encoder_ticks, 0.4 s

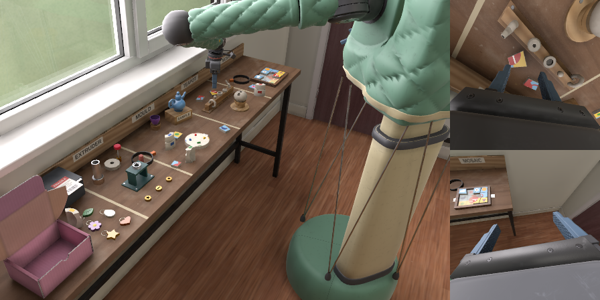R joints -3 31 -2 131 -143 66 -18, 658 -282 234, 74 34 -59, 56 -79 25, 110. L joints 61 68 -89 105 -109 69 -68, 654 454 74, -1 1 -100, -94 34 1, 58. Torso joints 827. Base. Camera -1008 1115 927, 75 -33 -57, -38 -93 4
2016,2399,2026,3535,417,2801,1842,110,2747,2816,1030,3248,811,2833,1269,58,827,0,0,2048

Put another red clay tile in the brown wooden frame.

2016,2399,2026,3534,417,2800,1842,110,2719,2855,1024,3210,823,2772,1078,58,827,0,0,2048
